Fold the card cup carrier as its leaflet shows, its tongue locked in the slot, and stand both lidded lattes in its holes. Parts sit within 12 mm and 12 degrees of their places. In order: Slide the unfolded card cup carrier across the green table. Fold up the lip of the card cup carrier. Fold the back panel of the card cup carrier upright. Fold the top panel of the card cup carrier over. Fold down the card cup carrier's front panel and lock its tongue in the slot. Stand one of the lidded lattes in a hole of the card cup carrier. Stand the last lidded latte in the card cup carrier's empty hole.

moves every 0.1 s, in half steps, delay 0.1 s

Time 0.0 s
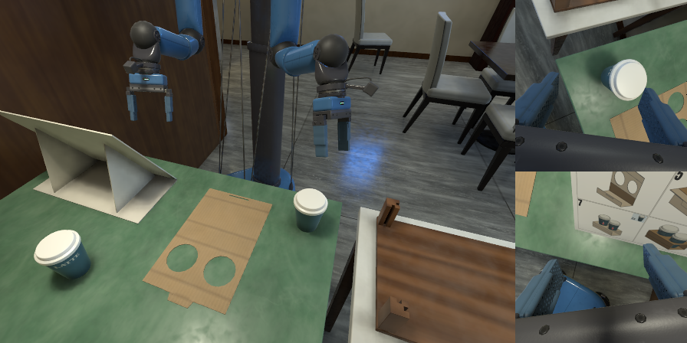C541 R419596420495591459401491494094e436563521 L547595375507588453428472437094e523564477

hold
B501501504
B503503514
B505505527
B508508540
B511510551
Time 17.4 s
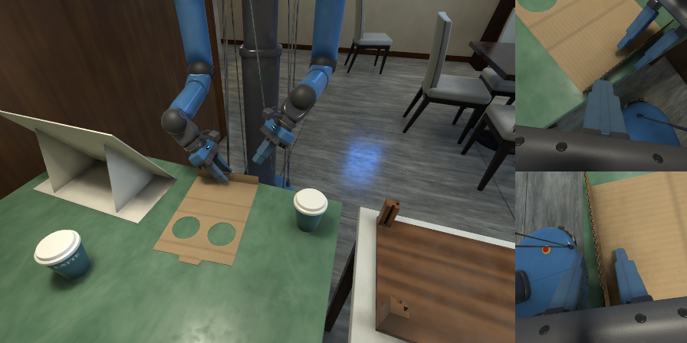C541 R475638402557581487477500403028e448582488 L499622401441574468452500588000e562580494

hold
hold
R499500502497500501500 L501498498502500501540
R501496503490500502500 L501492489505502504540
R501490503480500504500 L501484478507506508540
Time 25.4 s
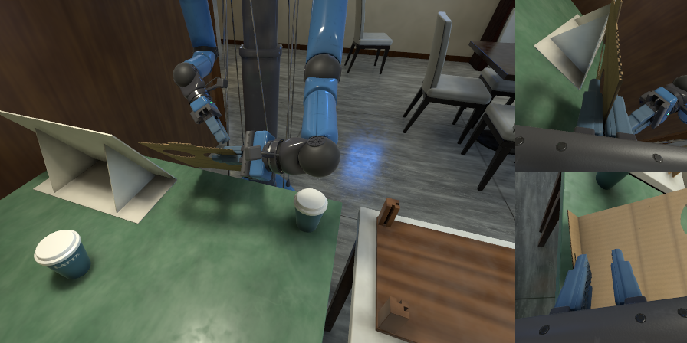C541 R475602404550562440483439422026e449574518 L477588364411525538514436575006e544562419

R490386436518494489474 L507512519486500507500
R489390429518494489500 L510512522486500507500
R487400419518496489500 L509512524486500507500
R484418406518496489500 L507512523486500507500
R481444399516496490500 L507510519489500506500
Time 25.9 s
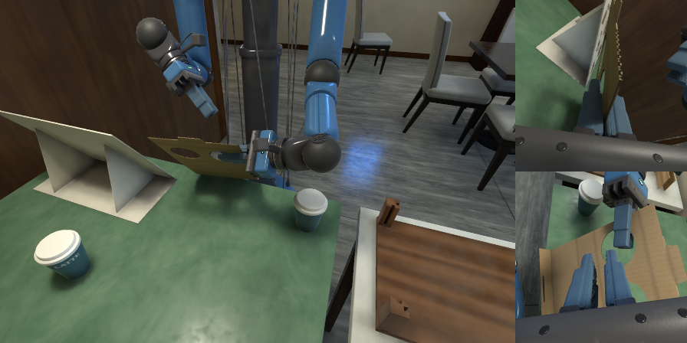C541 R473572386559566453481456413007e447582476 L479591369409525534517447583006e546568427

R481478399511496494500 L505506513492500503500
R482502410508498497500 L503504508
R486510436 L500502504499502502500
R491510463
R496506485
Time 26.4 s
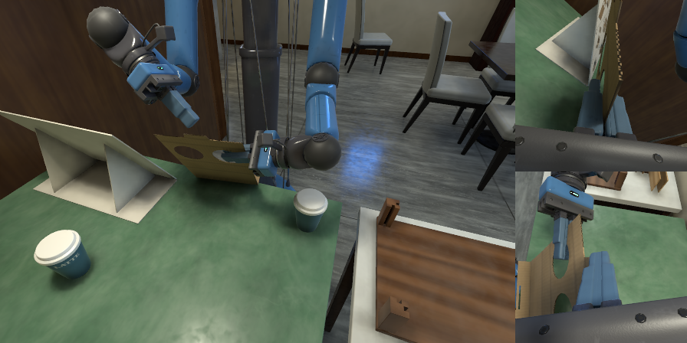C541 R468567362564567462481466408000e441575447 L480593372409524533518453586006e547570431

hold
hold
hold
R500506500
R500512500
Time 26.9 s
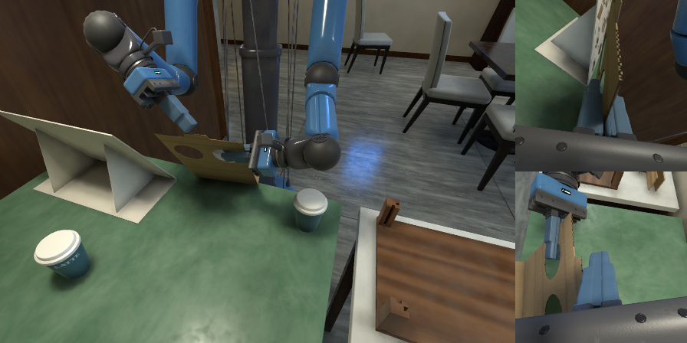C541 R467567360564567462481466408000e441575446 L480593372409524533519453586006e547570431

R500518504
R501520507
R501520507
R502516505
R502504510
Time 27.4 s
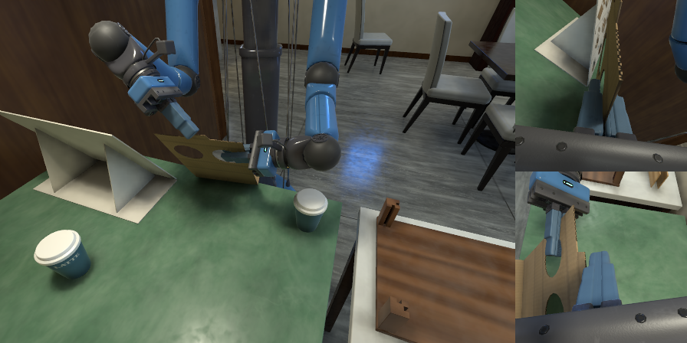C541 R468572361564567462481466408000e442576449 L480593372409524533519453586006e547570431

R503494517498500499500
R504492520491500500500
R504492520485500504500
R505494522480500506500
R506498520473500505500 L500498500500498500500
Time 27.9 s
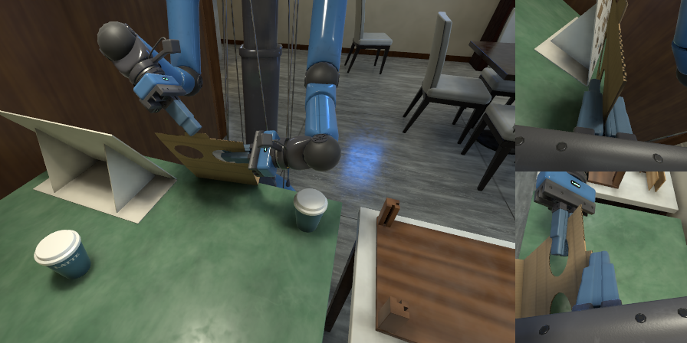C541 R468572364563565457481460410000e443578455 L480593372409524533519453586006e547570431

R505504518469498505500
R504508515466498506500
R503512512464500507500
R502514510463500509500
R503514508461500508500
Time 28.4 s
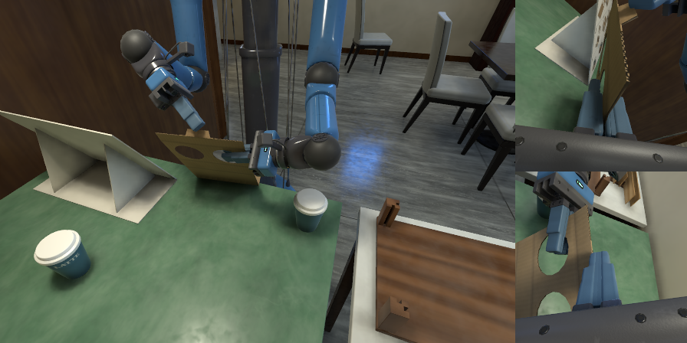C541 R469572369559553439484434427000e446582472 L480593372409525533518453586006e547571431

R502516505461500508500
R503518504464500507500
R502518501465500508500
R501518498471500506500
R498516495476500504500
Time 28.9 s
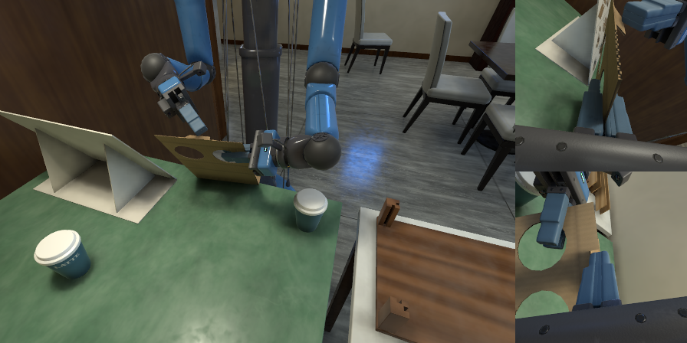C541 R469576370556533424491411455000e449582489 L480593372409525533518453586006e547571431

R499512493483500503500
R500508496490500502500
R501506498
R500504500
R502500514
